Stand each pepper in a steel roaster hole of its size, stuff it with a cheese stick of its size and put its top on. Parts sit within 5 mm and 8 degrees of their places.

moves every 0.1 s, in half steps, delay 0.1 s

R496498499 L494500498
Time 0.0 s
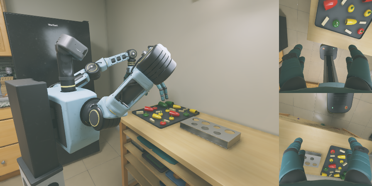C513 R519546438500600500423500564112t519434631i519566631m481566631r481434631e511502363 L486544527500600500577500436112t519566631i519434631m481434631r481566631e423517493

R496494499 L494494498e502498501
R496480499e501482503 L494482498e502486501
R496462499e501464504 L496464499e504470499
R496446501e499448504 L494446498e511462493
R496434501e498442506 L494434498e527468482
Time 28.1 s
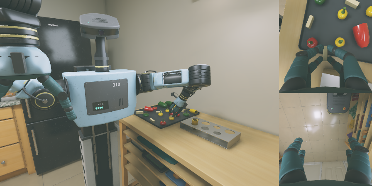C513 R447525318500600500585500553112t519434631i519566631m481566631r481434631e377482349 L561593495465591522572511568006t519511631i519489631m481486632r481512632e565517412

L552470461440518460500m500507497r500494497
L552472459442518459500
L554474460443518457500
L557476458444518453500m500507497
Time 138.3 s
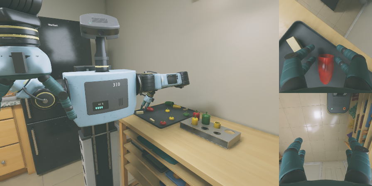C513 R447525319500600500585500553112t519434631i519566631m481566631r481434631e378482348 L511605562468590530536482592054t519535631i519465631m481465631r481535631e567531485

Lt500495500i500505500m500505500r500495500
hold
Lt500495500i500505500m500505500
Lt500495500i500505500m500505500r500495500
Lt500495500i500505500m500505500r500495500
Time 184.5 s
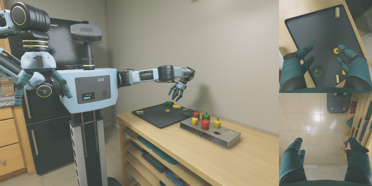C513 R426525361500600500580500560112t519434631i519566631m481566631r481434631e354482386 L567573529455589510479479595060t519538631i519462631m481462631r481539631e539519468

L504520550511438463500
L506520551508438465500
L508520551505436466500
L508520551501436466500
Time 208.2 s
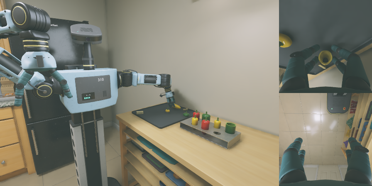C513 R426525361500600500580500560112t519434631i519566631m481566631r481434631e354482386 L577605577529595489535500594027t518522631i519478631m481476632r481524632e544536511

L498466499m500507498r500493498
L496442499501502498500
L498420495503504499500m500508498
L501396485507510498500r500493498
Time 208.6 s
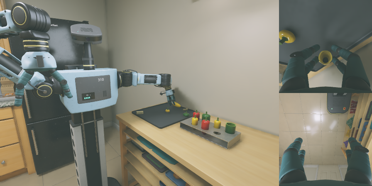C513 R426525361500600500580500560112t519434631i519566631m481566631r481434631e354482386 L577599577530595489536500593027t518522631i519478631m481476632r481524632e544535510

L508384471514518496500m500508498r500492497
L513382451521526495500
L520394429526534492500m500509497e504502410
L526418405532540494500r500491497e497512387
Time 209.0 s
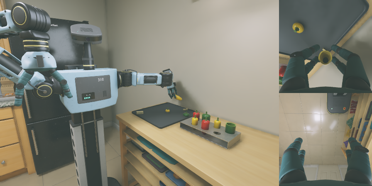C513 R426525361500600500580500560112t519434631i519566631m481566631r481434631e354482386 L579580571530595494545491589027t518522631i519478631m481476632r481523631e545532502

L531442386535546495500m500510497r500491498e487524373
L536464373537548496500e474534366
L535476368539550497500r500490498e461542368
L536482366539550499500m500510497
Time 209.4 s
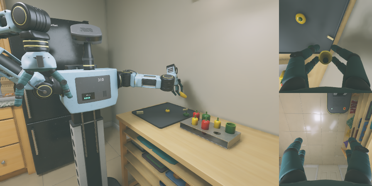C513 R426525361500600500580500560112t519434631i519566631m481566631r481434631e354482386 L585570552533594507566472570027t518522631i519478631m481477631r481524631e544536482

L536486366540548501500
L538484367539546503500m500511497r500489497
L538484367539546505500
L538484367538546507500m500511497
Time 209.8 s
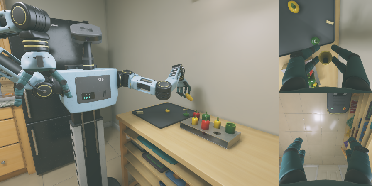C513 R426525361500600500580500560112t519434631i519566631m481566631r481434631e354482386 L592567530536591520582459540027t518522631i519478631m481477631r481524631e534543461

L536484366540544507500r500488497
L536484366539544509500m500512497
L538484367539542509500e449532463
L537486369538542511500r500487497
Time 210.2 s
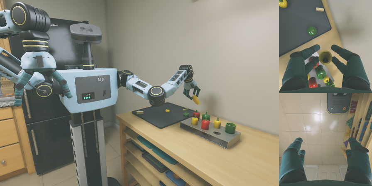C513 R426525361500600500580500560112t519434631i519566631m481566631r481434631e354482386 L598565507538587531590458507027t518522631i519478631m481477631r481523631e523549450

L537486369540540512500
L537486369540540514500m500513496
L537486369539538516500r500487496
L535488368539538516500
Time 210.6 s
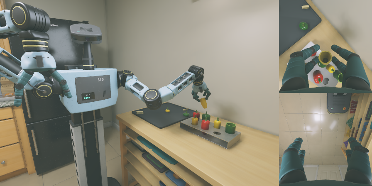C513 R426525361500600500580500560112t519434631i519566631m481566631r481434631e354482386 L605562484540581543591468475027t518522631i519478631m481477631r481523632e517553445

L535492368538536518500m500514496
L534504370538534518500
L533522380535530516500r500486495
L528546400527526514500
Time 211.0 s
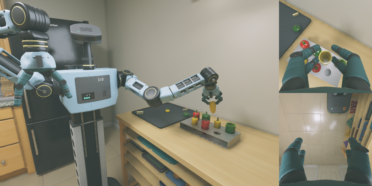C513 R425525361500600500580500560112t519434631i519566631m481566631r481434631e354482386 L612561461541574553586486451027t518522631i519478631m481477631r481523632e518549444

L522568425519520511500m500515496
L513582451512514508500
L507584475507508505500
L503570491503504503500
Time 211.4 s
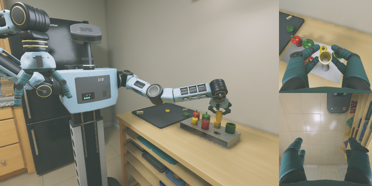C513 R426525361500600500580500560112t519434631i519566631m481566631r481434631e353482386 L615573448543570558581499441027t518522631i519478631m481477631r481523631e522546447

L501548498m500516495r500485495
L499526502
L497510503
hold
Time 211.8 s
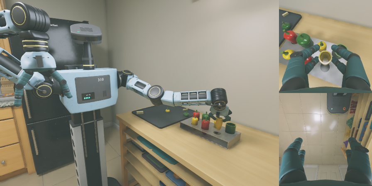C513 R426525361500600500580500560112t519434631i519566631m481566631r481434631e353482386 L616581447543569558580500440027t518522631i519478631m481477631r481523631e523548449

Lm500517495
hold
Lr500484495
hold
L499498504
L498498506m500517494
Lm500518494
hold
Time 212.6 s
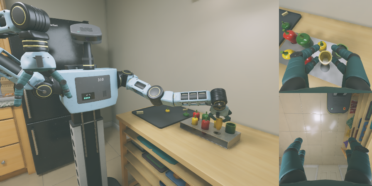C513 R425525361500600500580500560112t519434631i519566631m481566631r481434631e354482386 L616581447543570558580500440027t518522631i519478631m481477631r481523631e523548449

Lr500483495
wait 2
L494500498501500498500m500518494
L490504492503500497500
L484508484504500495500
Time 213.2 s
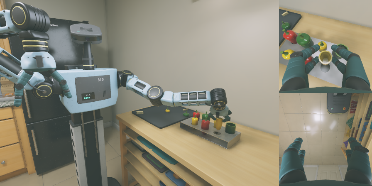C513 R426525361500600500580500560112t519434631i519566631m481566631r481434631e354482386 L615581447543569558580500440027t518522631i519478631m481477631r481523631e523549449

L480510478506500494500m500519493r500482494
L478512478506502494500
L479514480506502494500
L484520486504500495500
